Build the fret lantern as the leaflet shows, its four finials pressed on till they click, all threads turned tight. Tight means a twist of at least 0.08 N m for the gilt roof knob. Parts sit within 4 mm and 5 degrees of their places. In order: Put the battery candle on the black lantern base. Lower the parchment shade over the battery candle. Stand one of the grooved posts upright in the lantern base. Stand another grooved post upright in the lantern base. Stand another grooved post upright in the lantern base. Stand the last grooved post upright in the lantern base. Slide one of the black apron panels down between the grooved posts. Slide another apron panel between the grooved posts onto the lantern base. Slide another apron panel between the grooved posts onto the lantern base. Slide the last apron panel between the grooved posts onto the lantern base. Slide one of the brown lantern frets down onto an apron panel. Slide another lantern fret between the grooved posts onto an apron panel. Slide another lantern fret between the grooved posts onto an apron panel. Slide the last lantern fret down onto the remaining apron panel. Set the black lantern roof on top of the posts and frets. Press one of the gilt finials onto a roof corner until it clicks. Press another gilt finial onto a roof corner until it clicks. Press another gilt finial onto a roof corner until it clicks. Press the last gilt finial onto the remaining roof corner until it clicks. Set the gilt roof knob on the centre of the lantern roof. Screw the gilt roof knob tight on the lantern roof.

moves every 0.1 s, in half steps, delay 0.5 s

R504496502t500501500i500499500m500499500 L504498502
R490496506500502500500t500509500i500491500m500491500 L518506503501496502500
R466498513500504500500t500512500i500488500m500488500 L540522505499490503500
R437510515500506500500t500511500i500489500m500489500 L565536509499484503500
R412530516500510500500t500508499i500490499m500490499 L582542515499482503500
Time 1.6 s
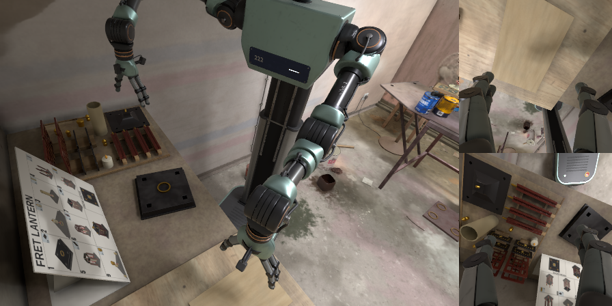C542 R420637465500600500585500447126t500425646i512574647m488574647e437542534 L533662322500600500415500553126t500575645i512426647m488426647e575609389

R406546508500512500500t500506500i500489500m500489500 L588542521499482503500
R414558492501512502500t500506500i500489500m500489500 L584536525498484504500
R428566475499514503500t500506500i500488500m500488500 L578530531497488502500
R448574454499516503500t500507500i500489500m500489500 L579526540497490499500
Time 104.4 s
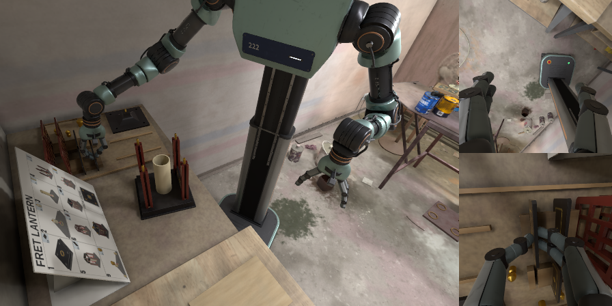C542 R384693436485598491416483448002t500490645i512509647m488509647e447609493 L593656381500600500410500544126t500575645i512426647m488426647e647615437

R541376479500478500500
R555380471499470498500
R569392467499462498500
R581404465502456499500
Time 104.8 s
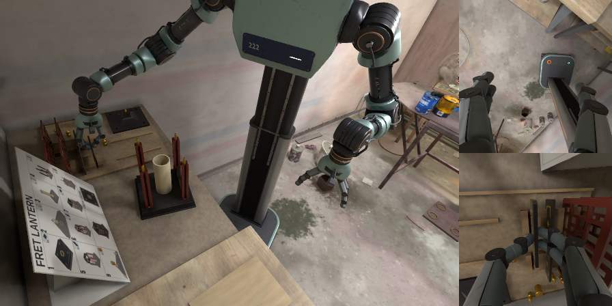C542 R385677436485598491417482447001t500490645i512509646m488508647e444604500 L593656381500600500410500544126t500575645i512426647m488426647e647614437

R595416464502448499500
R605426465499442498500
R614440469499436498500
R622452476500432500500
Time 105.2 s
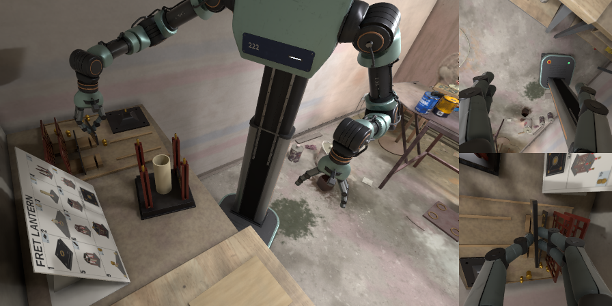C542 R394652431486598488428482433001t500490645i512509646m488508647e436591510 L593656381500600500410500544126t500575645i512426647m488426647e647615437

R625468485500430500500
R626482494499426498500
R617500502501430497500
R600516509502438499500
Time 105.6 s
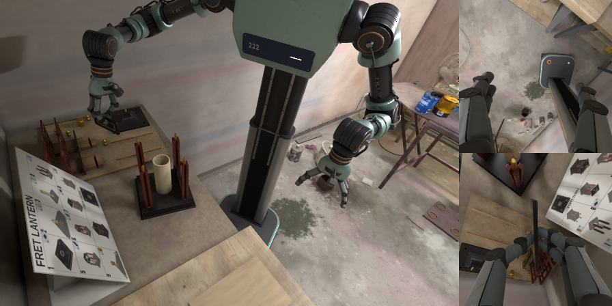C542 R415635423492598484460482410001t500490645i512509646m488508647e432584511 L593656381500600500410500544126t500575645i512426647m488426647e647615437

R570528508500458500500
R537530509500478500500
R517520506502490499500
hold
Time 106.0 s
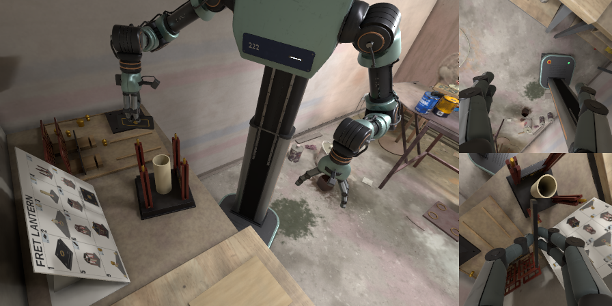C542 R441630421501598482511482402001t500490645i512509646m488508647e438595507 L593656381500600500410500544126t500575645i512426647m488426647e647615437

hold
hold
hold
hold
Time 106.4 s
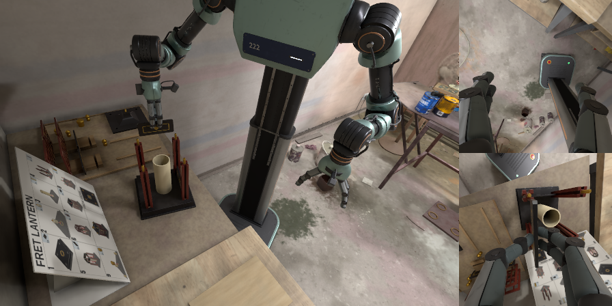C542 R454635422506598484537483409001t500490645i512509646m488508647e452609504 L593656381500600500410500544126t500575645i512426647m488426647e647615437

R501500502
R500504500499498503500
R499506498499496505500
R500508500500496504500
R500508500
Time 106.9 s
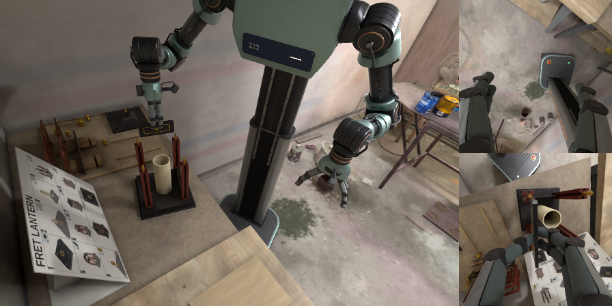C542 R454636422506599484537483409001t500490645i512509646m488508647e453611504 L593656381500600500410500544126t500575645i512426647m488426647e647615437

R501510502501500502500
R501510502
R503510501
R501508502
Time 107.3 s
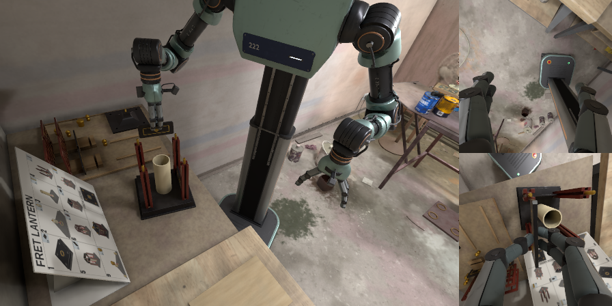C542 R454637422504599484539484409001t500490645i512509646m488508647e455612503 L593656381500600500410500544126t500575645i512426647m488426647e647615437

R501508502
R501510502
R501510502
R501510502
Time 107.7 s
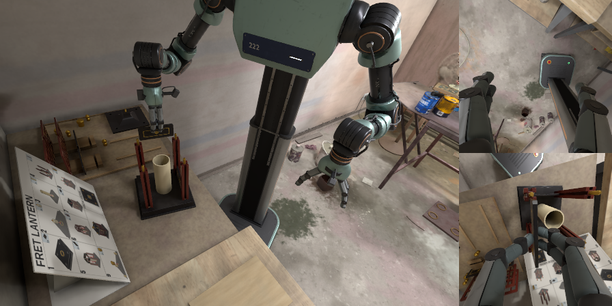C542 R454639422503599485540485409001t500490645i512509646m488508647e458614503 L593656381500600500410500544126t500575645i512426647m488426647e647615437

R501510502
R501510502
R501508502
R501508502
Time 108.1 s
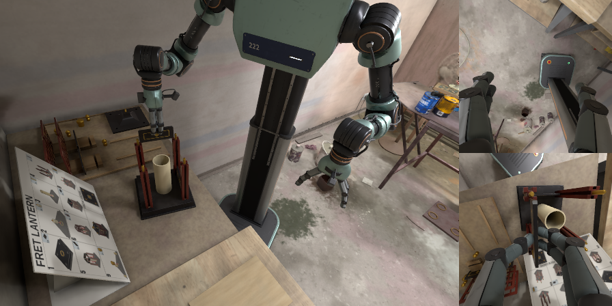C542 R454642421503599485540485409001t500490645i512509646m488508647e460615503 L593656381500600500410500544126t500575645i512426647m488426647e647615437

R501510502
R501510502
hold
hold
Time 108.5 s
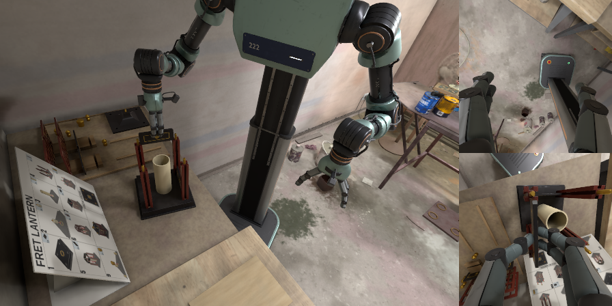C542 R454644421503599485540485409001t500490645i512509646m488508647e462616503 L593656381500600500410500544126t500575645i512426647m488426647e647615437

hold
R501508502
R503518501
R503528501497500499500
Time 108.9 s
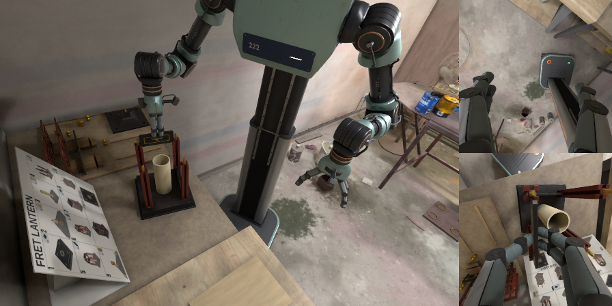C542 R453647421503599485540485409001t500490645i512509646m488508647e464616504 L593656381500600500410500544126t500575645i512426647m488426647e647615437

R501534502495500499500
R499540503492500498500
R500544504488500495500
R500544504483500494500
R500544504482500492500
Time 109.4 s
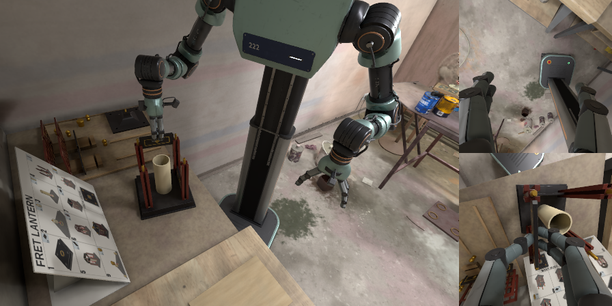C542 R454649421504599484539484409001t500490645i512509646m488508647e465617504 L593656381500600500410500544126t500575645i512426647m488426647e647615437

R500546504482500492500
R499544503482500492500
R499544503485500495500
R501546502490500499500
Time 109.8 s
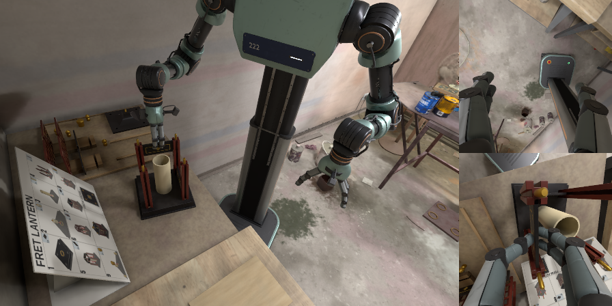C542 R454658421506597478539477411001t500490645i512509647m488509647e467616510 L593656381500600500410500544126t500575645i512426647m488426647e647615437

R503548501495500499500t500507497i500492497m500490496
R503548501
R502548499
R502546499
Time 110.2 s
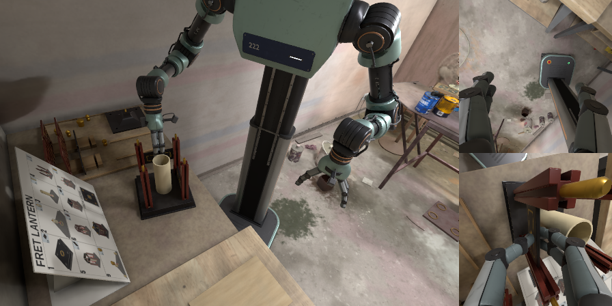C542 R453668422512593465537464415002t500491645i512510647m488509648e465611518 L593656381500600500410500544126t500575645i512426647m488426647e647615437

R500538500
R500528500
R501522502
R502516499
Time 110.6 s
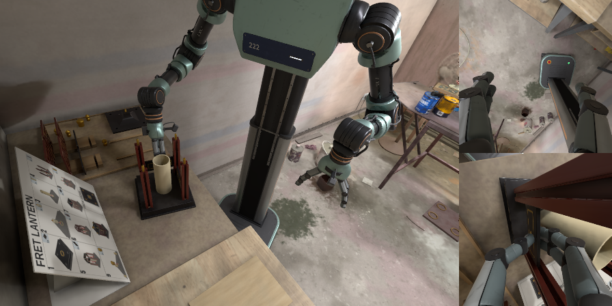C542 R454679422513592462537460416002t500490645i512510647m488509648e470613519 L593656381500600500410500544126t500575645i512426647m488426647e647615437

R502510499
hold
hold
R500500500t500506498i500494498m500493497
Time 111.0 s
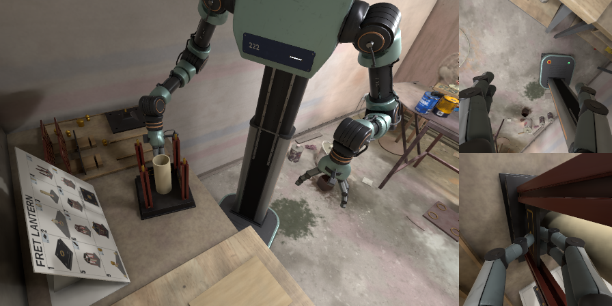C542 R453687422513592462537461416002t500490645i512510647m488509648e475616516 L593656381500600500410500544126t500575645i512426647m488426647e647615437

Rt500502499i500498499m500498499
Rt500499500i500501500m500501500
Rt500498500i500502500m500502500
R500498500t500497500i500503500m500503500
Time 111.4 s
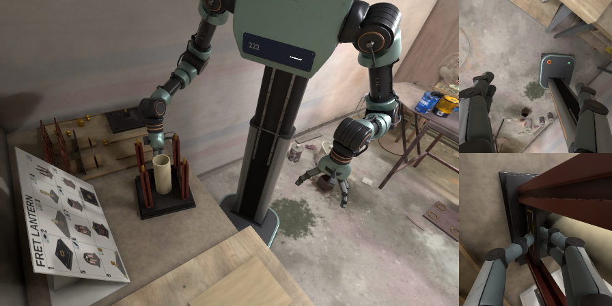C542 R454689422512592462537461416002t500490645i512510647m488509648e476617515 L593656381500600500410500544126t500575645i512426647m488426647e647615437

R500492500t500496500i500504500m500504500
R500474504t500494500m500506499
R497456511500502500500t500496500m500504499
R484452528500510500500t500497500i500503499m500504499
R465460548502520499500
R442472571503532498500m500501500
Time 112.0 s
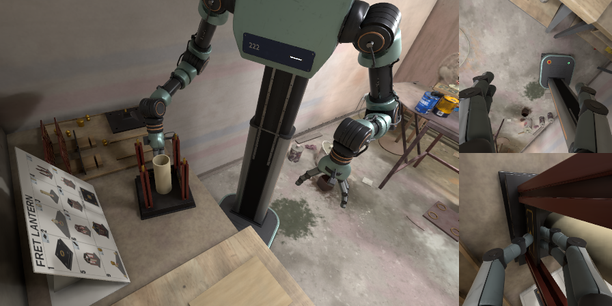C542 R453689422512592462537460416008t500487645i512512647m488512648e476617515 L593656381500600500410500544126t500575645i512426647m488426647e647615437

R423484583502544496500i500501500
R407490584502552496500
R398494575503558498500
R389496555503562498500
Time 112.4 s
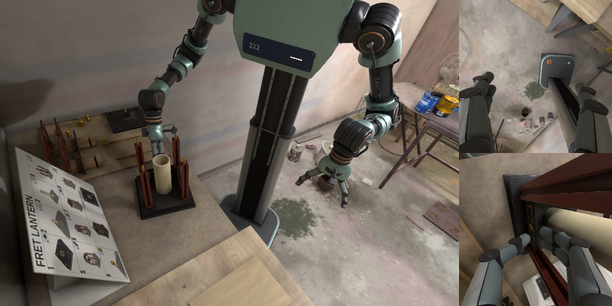C542 R451680425510592462533461414016t500483645i512516647m488517647e470613520 L593656381500600500410500544126t500575645i512426647m488426647e647615437

R379498535503566498500
R373502511505568497500
R372504491505566497500
R384506470503560498500
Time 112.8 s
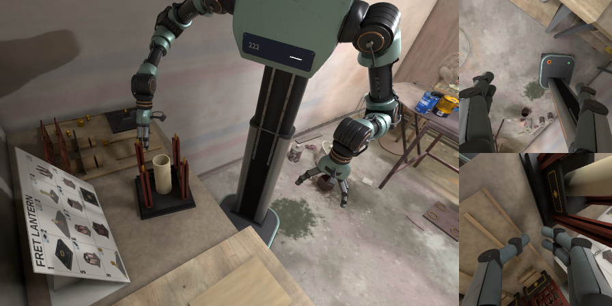C542 R433677442500593463502463407018t500482645i512517646m488517647e449588532 L593656381500600500410500544126t500575645i512426647m488426647e647614437

R396510456504552500500
R405514444504548500500
R415516436503544498500
R431518441502536499500
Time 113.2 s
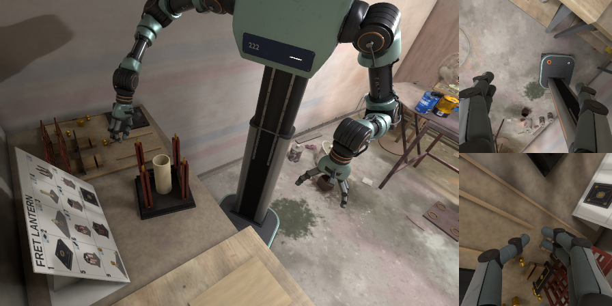C542 R406678448486594469457466416018t500482645i512517646m488517647e439577529 L593656381500600500410500544126t500575645i512426647m488426647e647614437

R454518453503524501500
R477514472503512501500
R494506490501504502500
hold
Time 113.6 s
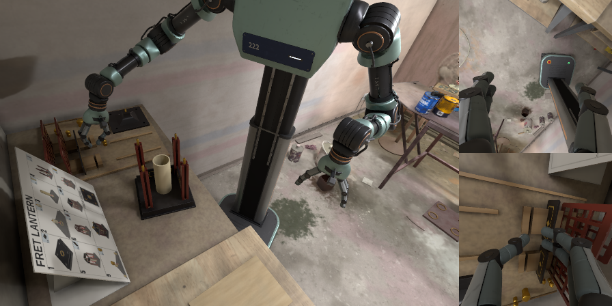C542 R383680439477595479428469438018t500482645i512517646m488517647e443598513 L593656381500600500410500544126t500575645i512426647m488426647e647615437

hold
hold
hold
hold
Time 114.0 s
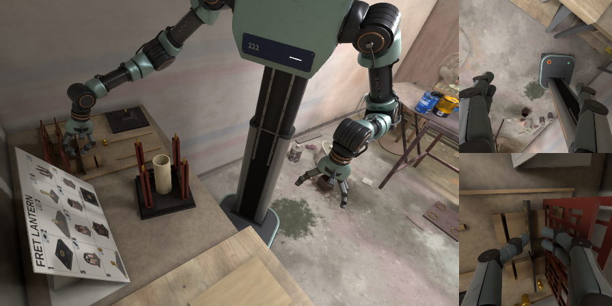C542 R374684430476596484419471450018t500482645i512517646m488517647e444606492 L593656381500600500410500544126t500575645i512426647m488426647e647614437

hold
R503496501
hold
hold
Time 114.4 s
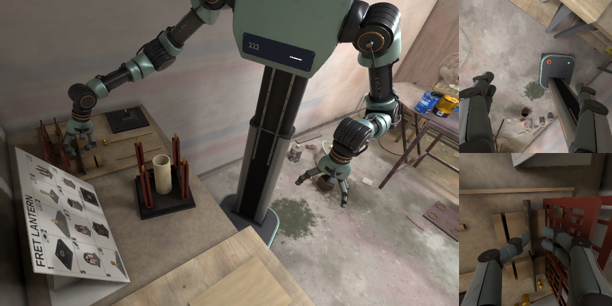C542 R374684430475595484419470450018t500482645i512517646m488517647e444606492 L593656381500600500410500544126t500575645i512426647m488426647e647614437

hold
hold
R503510501
R504522502
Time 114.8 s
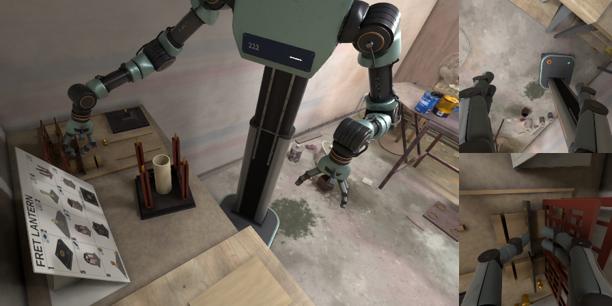C542 R374684430475595484419470450018t500482645i512517646m488517647e444606492 L593656381500600500410500544126t500575645i512426647m488426647e647614437

R504528502
R502528503t500504500i500496500m500496500
R502528503m500495500
R503522501t500504500i500495500m500495500
R503512501t500504500i500495500m500495500
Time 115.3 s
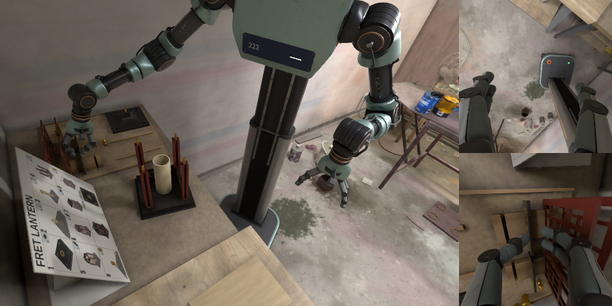C542 R374685430475595484419470450018t500482645i512517646m488517647e445606492 L593656381500600500410500544126t500575645i512426647m488426647e647614437

R501504502t500504500i500495500m500495500
Rt500504500i500495500m500494500
Rt500504500i500495500m500494500
Rt500501499i500499499m500498499
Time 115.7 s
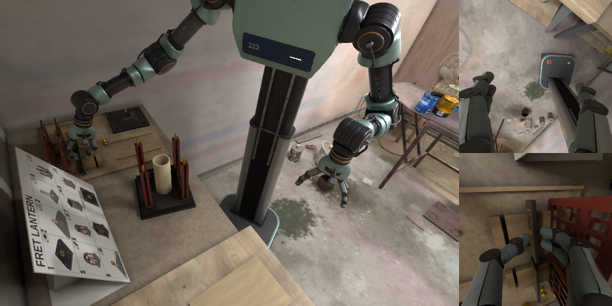C542 R374692431475595484419470449013t500485645i512515646m488515647e446608488 L593656381500600500410500544126t500575645i512426647m488426647e647614437

Rt500505498i500497498m500497498
R501496502t500508496i500495497m500494496
R500478500t500509496
R503456501500502500500i500494498m500493497
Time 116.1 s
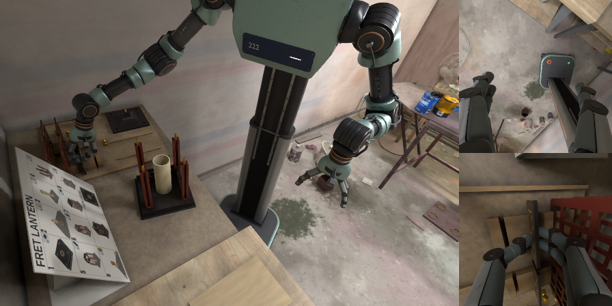C542 R374694430475595484419470450004t500488645i512510647m488510647e446608487 L593656381500600500410500544126t500575645i512426647m488426647e647614437

R505440501500508500500
R510428501498520497500
R520414502498538492500m500494498
R529402502498556489500
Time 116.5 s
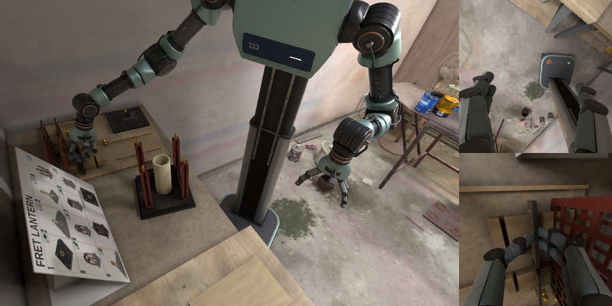C542 R374694431475595484419470449003t500489645i512509646m488509647e446608487 L593656381500600500410500544126t500575645i512426647m488426647e647614437

R534392503497572488500
R537386504496580486500
R539380503495586484500
R540380502495588484500
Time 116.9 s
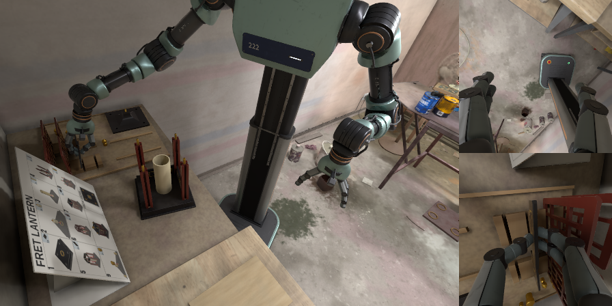C542 R375682430475596486415471456002t500490645i512509646m488508646e444606494 L593656381500600500410500544126t500575645i512426647m488426647e647614437

R540384505496588486500
R538390506496584486500
R533406504496572486500
R527422503496560489500
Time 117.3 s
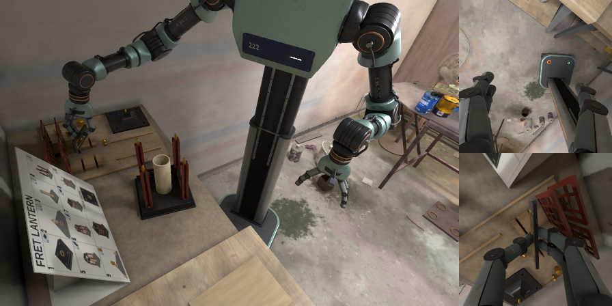C542 R382660431478597495402478502002t500490645i512509646m488508646e439599500 L593656381500600500410500544126t500575645i512426647m488426647e647615437

R520442502498546492500
R515460503499532494500
R508480502500516496500
hold
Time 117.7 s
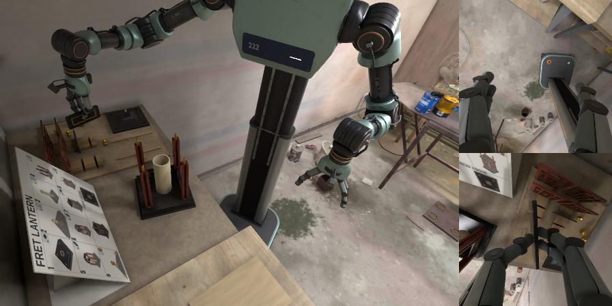C542 R390636432488599503421488560002t500490645i512509646m488508646e432589501 L593656381500600500410500544126t500575645i512426647m488426647e647614437

R503498501
hold
B500500501
B498507508
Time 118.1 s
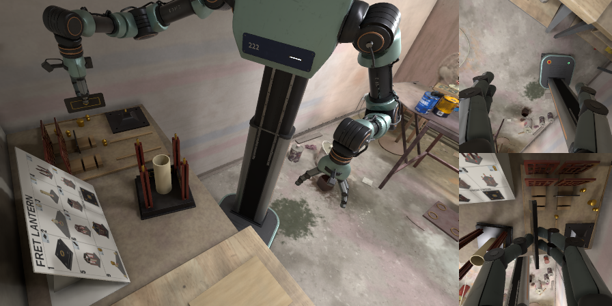C542 R394623432495600504446494584002t500490645i512509646m488508646e428583501 L593656381500600500410500544126t500575645i512426647m488426647e647614437

B494520522
B489536537
B485547549
B482554557
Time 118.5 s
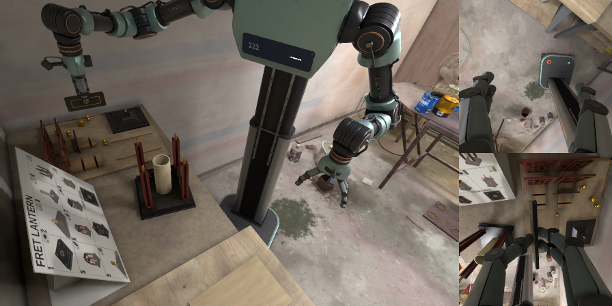C542 R395623432496600504447495585002t500490645i512509646m488508646e428583501 L593656381500600500410500544126t500575645i512426647m488426647e647614437

B481557561
B482555558
B484547551
B487538542
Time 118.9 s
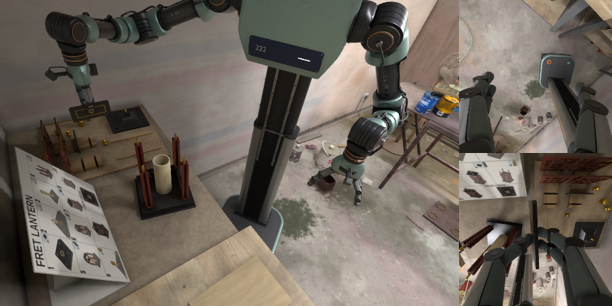C542 R406624418497600504441495581002t500490645i512509646m488508646e434582492 L608656383501600500407501537126t500575645i512426647m488426647e657614441

B491525529
B496511513
hold
hold
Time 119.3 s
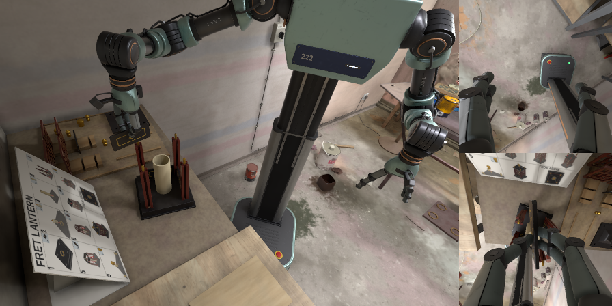C542 R448622390495600503428494569002t500490645i512509646m488508646e458582467 L653657390499600500402499520126t500575645i512426647m488426647e686614456

hold
hold
hold
hold
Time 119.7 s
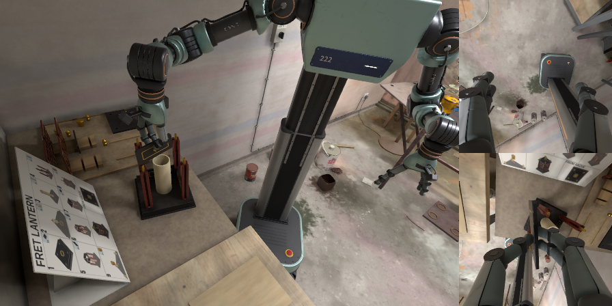C542 R463622382495600503423494564002t500490645i512509646m488508646e471583457 L667656396500600500401500513126t500575645i512426647m488426647e699615466

hold
hold
R497500502
R499500503
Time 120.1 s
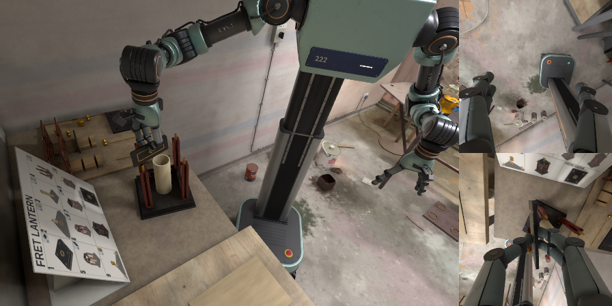C542 R460623381496600503423495564002t500490645i512509646m488508646e471583457 L665656395501600500401500514126t500575645i512426647m488426647e698615466

R505504509501510502500
R512508516505522504500
R515516526507534505500
R518526531510542506500
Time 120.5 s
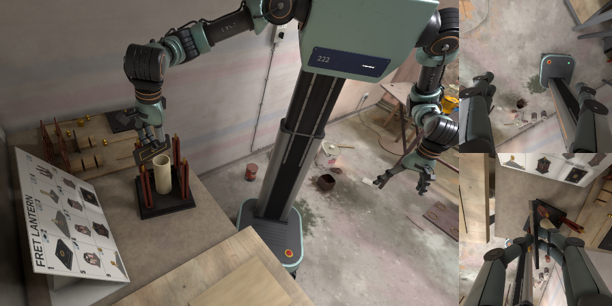C542 R461623381495600503423494564002t500490645i512509646m488508646e471583457 L666656396500600500401500514126t500575645i512426647m488426647e699614466

R518534531510546506500
R517536529508542507500
R513534523506532503500
R506528515504520502500
